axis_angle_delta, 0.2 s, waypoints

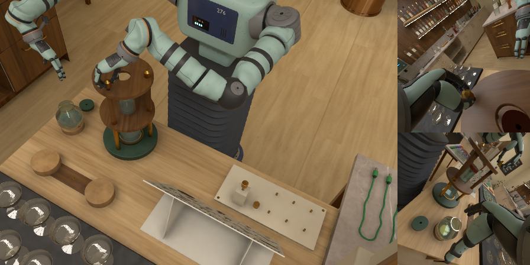R 434 -430 232, 0 0 -100, 21 98 0, 81, tips 9 -12 102, 18 91 103, 4 93 105. L 472 -132 370, 0 -16 -99, -89 45 -8, 16, tips 13 -25 104, 18 -55 105, 3 -53 105. Base. Camera 1004 438 1115, -56 -26 -79, -51 85 8

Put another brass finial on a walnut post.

right position: 0.0 -0.1 0.0; thumb: 0.0 0.0 0.0; index: 0.0 -0.1 0.1; middle: 0.0 0.0 0.0
left position: -0.1 -0.2 0.0; rotation: 0.95 0.10 -0.31 0.1; gripper: 0.1; thumb: 0.0 -0.6 -0.1; index: 0.0 0.1 0.0; middle: 0.0 0.5 -0.2
base: 0.0 0.0 0.0
